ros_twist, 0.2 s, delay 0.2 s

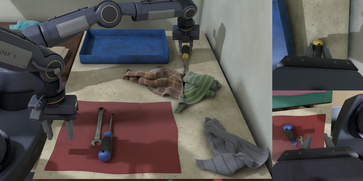R 272 -111 67, 0 0 -100, -100 -1 0, 44. L 696 483 20, 13 30 -95, 99 -15 9, 33. Base. Camera 483 -653 611, -1 81 -59, 100 1 0

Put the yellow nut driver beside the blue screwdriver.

right_twist: {linear: {x: 0.000, y: 0.000, z: 0.000}, angular: {x: 0.00, y: 0.00, z: 0.00}}
right_gripper: {position: 0.044}
left_twist: {linear: {x: -0.009, y: 0.009, z: 0.081}, angular: {x: 0.00, y: 0.00, z: 0.00}}
left_gripper: {position: 0.000}
cmd_vel: {linear: {x: 0.000, y: 0.000}, angular: {z: 0.00}}
